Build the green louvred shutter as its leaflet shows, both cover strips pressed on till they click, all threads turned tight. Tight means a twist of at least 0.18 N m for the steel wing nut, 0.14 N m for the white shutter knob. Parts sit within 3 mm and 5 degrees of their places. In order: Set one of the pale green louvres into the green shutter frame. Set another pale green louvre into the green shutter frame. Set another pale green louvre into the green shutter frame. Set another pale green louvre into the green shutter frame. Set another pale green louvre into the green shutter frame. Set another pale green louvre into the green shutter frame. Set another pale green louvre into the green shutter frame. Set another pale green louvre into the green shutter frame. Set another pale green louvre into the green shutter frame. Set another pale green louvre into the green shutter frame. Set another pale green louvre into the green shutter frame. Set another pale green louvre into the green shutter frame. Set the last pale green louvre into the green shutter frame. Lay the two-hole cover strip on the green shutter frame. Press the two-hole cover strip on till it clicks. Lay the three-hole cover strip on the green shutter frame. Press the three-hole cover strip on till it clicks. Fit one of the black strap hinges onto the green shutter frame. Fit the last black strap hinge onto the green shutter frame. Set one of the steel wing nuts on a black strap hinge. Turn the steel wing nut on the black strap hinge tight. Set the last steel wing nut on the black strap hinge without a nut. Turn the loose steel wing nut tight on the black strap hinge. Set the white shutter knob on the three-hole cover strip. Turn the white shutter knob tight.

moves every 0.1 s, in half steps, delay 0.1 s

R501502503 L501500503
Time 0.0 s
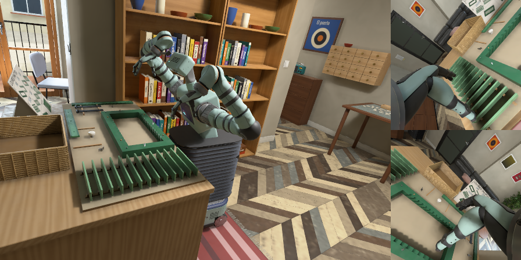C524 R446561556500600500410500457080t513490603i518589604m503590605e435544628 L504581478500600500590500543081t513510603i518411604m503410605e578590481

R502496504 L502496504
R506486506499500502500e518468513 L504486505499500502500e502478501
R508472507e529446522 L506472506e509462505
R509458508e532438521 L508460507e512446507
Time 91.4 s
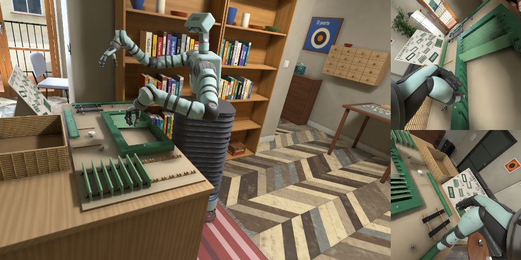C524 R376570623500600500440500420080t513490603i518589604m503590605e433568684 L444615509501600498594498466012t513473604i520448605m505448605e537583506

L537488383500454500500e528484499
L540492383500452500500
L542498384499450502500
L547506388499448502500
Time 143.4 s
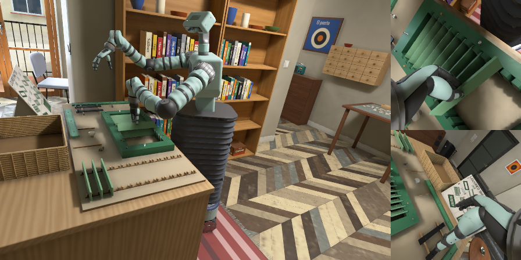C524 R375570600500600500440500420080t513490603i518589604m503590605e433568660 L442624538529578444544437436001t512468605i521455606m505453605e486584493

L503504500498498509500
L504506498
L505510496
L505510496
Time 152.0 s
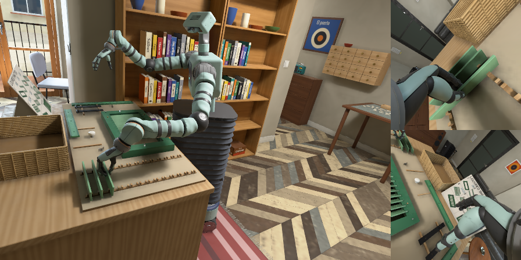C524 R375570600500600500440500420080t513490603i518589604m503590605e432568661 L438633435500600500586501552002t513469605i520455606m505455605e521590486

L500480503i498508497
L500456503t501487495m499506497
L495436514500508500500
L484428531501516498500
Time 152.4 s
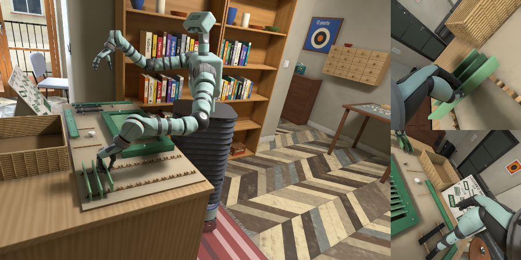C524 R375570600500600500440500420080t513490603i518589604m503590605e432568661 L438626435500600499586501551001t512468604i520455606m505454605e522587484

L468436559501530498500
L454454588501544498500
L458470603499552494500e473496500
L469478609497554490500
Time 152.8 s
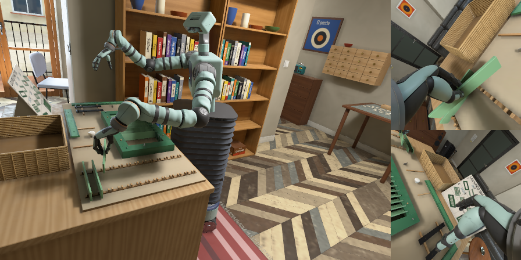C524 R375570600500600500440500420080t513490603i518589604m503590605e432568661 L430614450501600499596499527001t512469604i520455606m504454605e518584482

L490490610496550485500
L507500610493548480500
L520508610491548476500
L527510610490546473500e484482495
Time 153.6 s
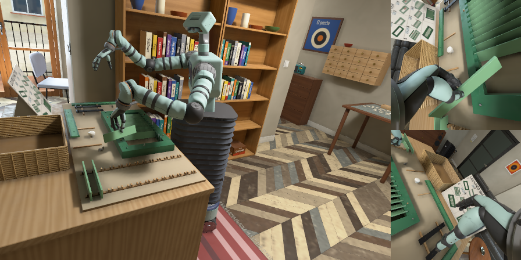C524 R375570600500600500440500420080t513490603i518589604m503590605e432568660 L435615497527593474584464460001t512468604i520455606m504454605e511578481

L530514610490544473500e436494512
L529514612490546473500e427496518
L528516606489544474500e422498527
L529520599489540474500e422504534
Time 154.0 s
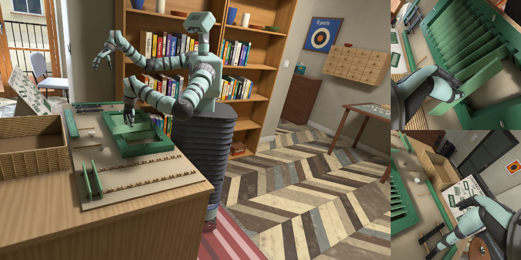C524 R375570600500600500440500420080t513490603i518589604m503590605e432568660 L442618520533583455557444440001t512469605i521457606m505454605e496578485

L520526570493528482500e443512530
L509532534497514490500e474520521
L505524514e492514511
L504510505
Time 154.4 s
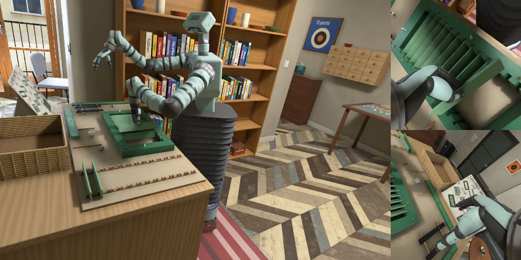C524 R375570600500600500440500420080t513490603i518589604m503590605e432568660 L445623532533576444539435434001t512469605i521457606m505454605e489582490

hold
hold
L499502502500498503500
L499502502499494504500
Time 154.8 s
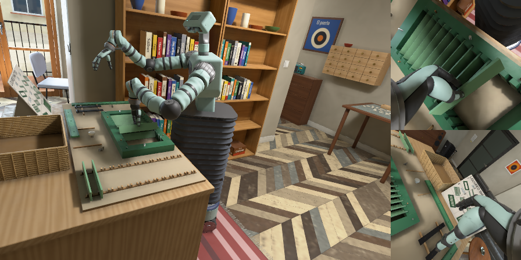C524 R376570600500600500440500420080t513490603i518589604m503590605e433568660 L445624532533577445539436434001t512469605i521457606m505454605e490582490

L502502501498492506500t503486495i497508496
L502502501498494506500
L502500501501494506500
L500500503501494506500
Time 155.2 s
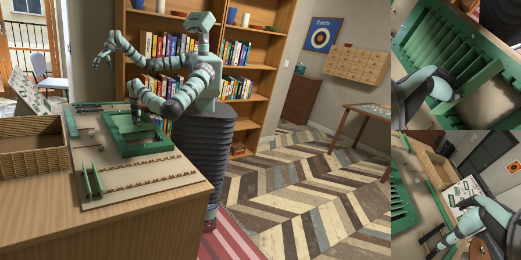C524 R375570600500600500440500420080t513490603i518589604m503590605e433568660 L445624532533578446545437437001t512469605i520456605m505454605e491582489

L499502502499494504500
L499502502499494504500
L502502501
hold
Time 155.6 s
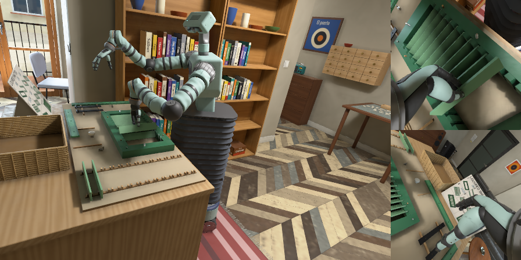C524 R375570600500600500440500420080t513490603i518589604m503590605e432568660 L444624532532579448550439439001t512469604i520456605m505454605e492583489

hold
hold
L503502502496504502500
L506504502495506504500
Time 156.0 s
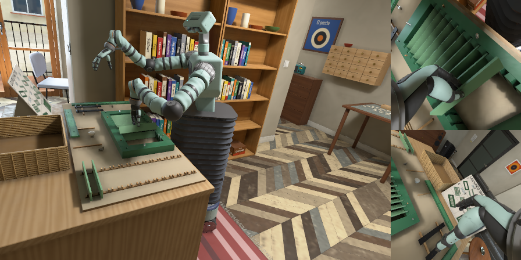C524 R375570600500600500440500420080t513490603i518589604m503590605e432568660 L444624532531578446550438439001t512469604i520456605m505454605e492583489

L506506502495506504500
L507506500494506505500
L507508498
L505508496497502500500
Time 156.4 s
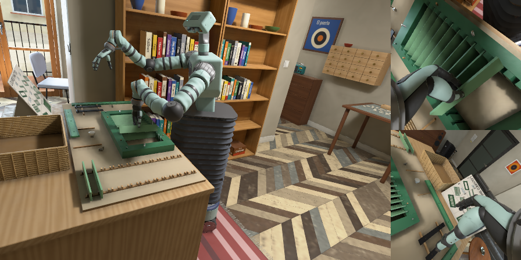C524 R375570600500600500440500420080t513490603i518589604m503590605e432568660 L446625532527577442549438439001t512469604i520456605m505454605e493584489

L505508496
L505508496
L506506499
L506504502
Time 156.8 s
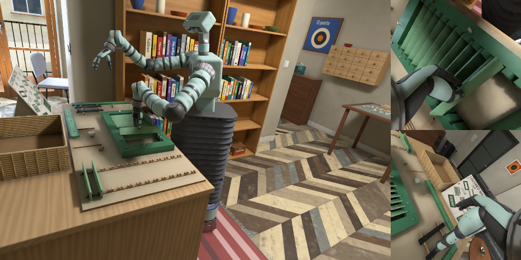C524 R375570600500600500440500420080t513490603i518589604m503590605e433568660 L446627531527577442549437439001t512469604i520456605m505454605e494584489

L504504501501498498500
L501506498502496497500
L501508496504496495500
L501506496504496495500
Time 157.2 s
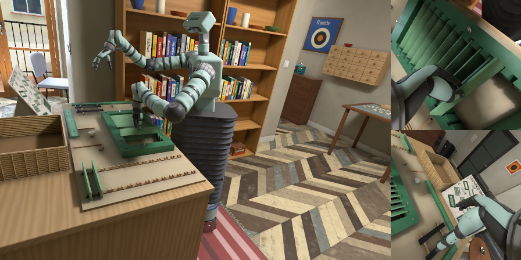C524 R375570600500600500440500420080t513490603i518589604m503590605e433568660 L447628530530577444549437439001t512469604i520456605m505454605e495584489

L501504498502496497500
hold
hold
L504502498511502508500
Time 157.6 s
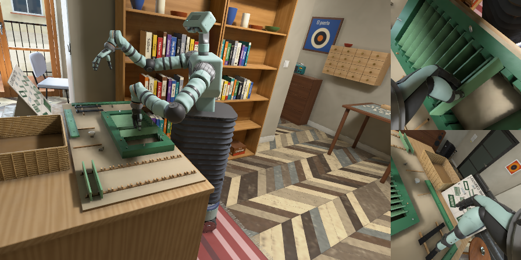C524 R375570600500600500440500420080t513490603i518589604m503590605e433568660 L447628530532577445549437439001t512469604i520456605m505454605e495584489

L506504495524504518500e558522489
L510508490529502522500e573528492
L511510488529502522500e576526495
L510512487529504522500t504486495m500508495
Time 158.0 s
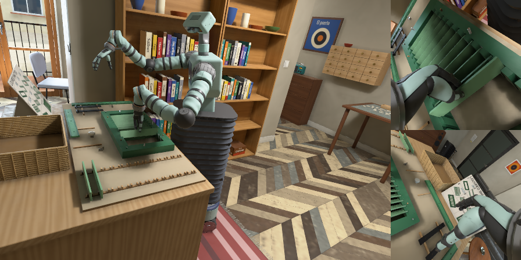C524 R376570600500600500440500420080t513490603i518589604m503590605e432568660 L448630528519591462555458428001t512469604i520456605m505454606e510590487

L508514489529504522500
L510514490529502522500
L510514490526502519500
L507514490521502516500
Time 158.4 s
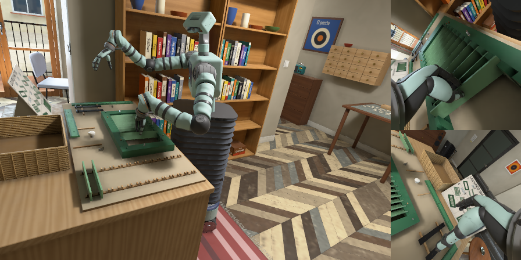C524 R376570600500600500440500420080t513490603i518589604m503590605e432568660 L449632526503598482558484420001t512469604i521455606m506454606e526595489

L505514494516502512500
L504508498510500507500
hold
Lt503488496i497511496
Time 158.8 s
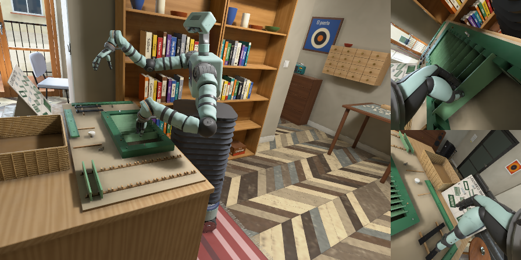C524 R376570600500600500440500420080t513490603i518589604m503590605e432568660 L450633525498599489558493419002t513468604i521454606m506453606e532597491

hold
Lt503491497i497509497m499507496
Lt501497499i499503499m500502499
Lt500501500i500500499m500499500
Lt500501500i500499500m500499500
Lt500501500i500498500m500498500
Lt500501500i500498500m500498500
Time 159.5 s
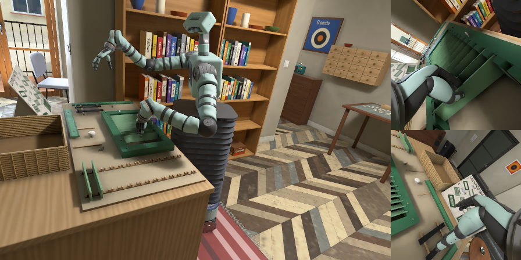C524 R375570600500600500440500420080t513490603i518589604m503590605e432568660 L449633525498599490558493419006t512471604i521453606m507452606e532598491

Lt500503500i500497500m500496500
Li500497500m500495500
hold
Lt501500500m500494501
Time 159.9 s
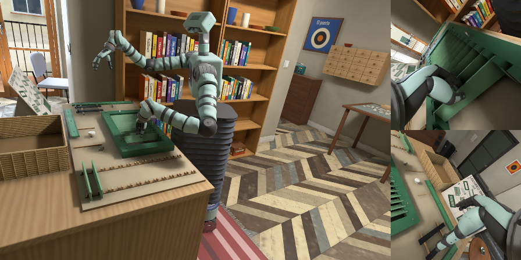C524 R376570600500600500440500420080t513490603i518589604m503590605e432568660 L450633525498599490558493419011t512474604i521449606m506451605e532598491

L501498506t501498500
L495482514m500493501
L490464517e474486488
L487444500500496500500i500498500m500497501
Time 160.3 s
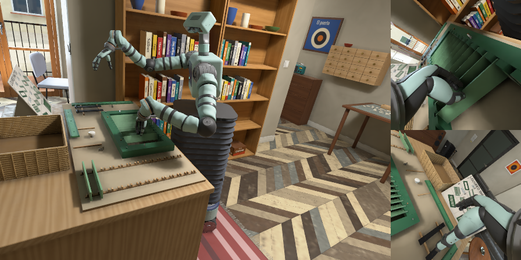C524 R375570600500600500440500420080t513490603i518589604m503590605e432568660 L448629527498599490558493419013t513472604i521449606m506445606e529596490

L488436473502488501500m500502500
L477454438502474501500t500501500i499499499m499504499
L462476407503460502500e494480488
L456484395503456502500e490490493
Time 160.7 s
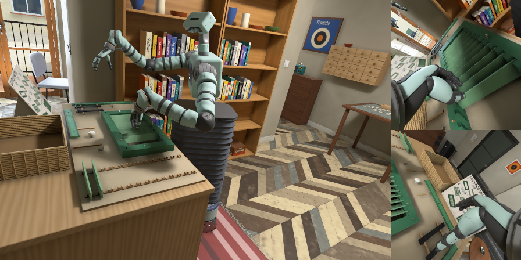C524 R376570600500600500440500420080t513490603i518589604m503590605e432568660 L442619514499600492573495432012t513473604i520448605m505448605e528590485

L455486394503454502500m500501500e483488492
L455486394503454502500i500501500e476486492
L456486392503454502500e470484493
L456486392502454501500e465484494
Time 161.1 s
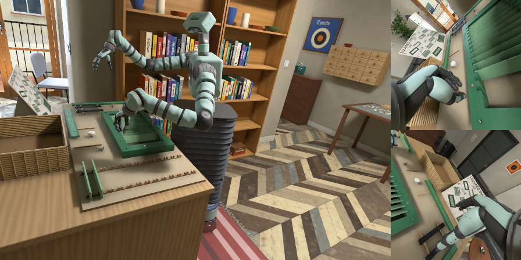C524 R375570600500600500440500420080t513490603i518589604m503590605e432568661 L432615489500600496592498460012t513473604i520448605m505448605e524587484

L456486392502454501500e458484493
L456488392500452503500e452484494
L460488393500452503500e450482497
L473492392500452503500
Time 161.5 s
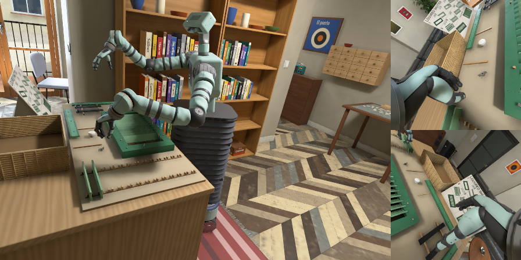C524 R375570600500600500440500420080t513490603i518589604m503590605e432568661 L422612465501600499600499495012t513473604i520449605m505448605e514584483

L490500393500450503500
L517512398499448502500
L536522405497448500500
L545528414497454500500
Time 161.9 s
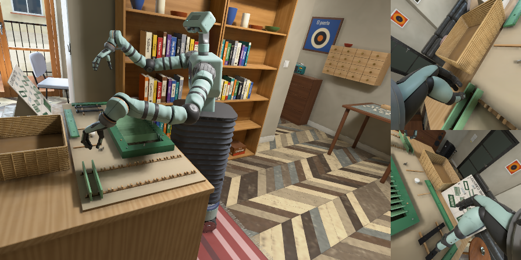C524 R375570600500600500440500420080t513490603i518589604m503590605e433568661 L424614442500600501594500533012t513473604i520449605m505449605e511581482

L545534426497460500500
L531538456497474500500
L512536484496490499500
L505522496497496498500
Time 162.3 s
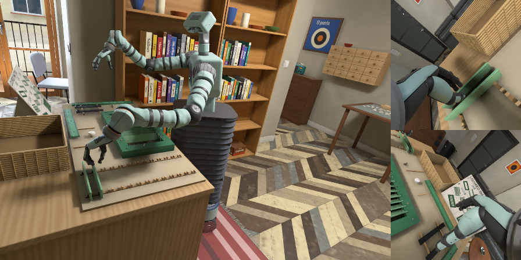C524 R376570600500600500440500420080t513490603i518589604m503590605e433568661 L430621431500600500586500551012t513473604i520449605m505449605e512582483

L503508502
hold
hold
L503516500t500503500i500496500m500497500
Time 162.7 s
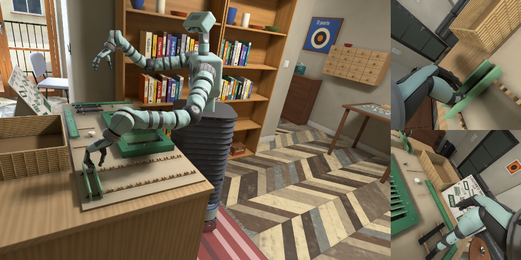C524 R375570600500600500440500420080t513490603i518589604m503590605e432568661 L430622431500600500586500552012t513473604i520449605m505449605e512582483

L503530500500500503500t500504500m500496500
L502536501t500503500
L503536502
L503530502
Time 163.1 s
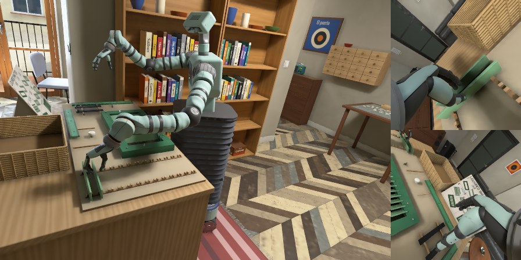C524 R375570600500600500440500420080t513490603i518589604m503590605e433568661 L431629430499600500586501552019t513476604i520445605m505445605e511585484

L502524501
hold
hold
L502500504
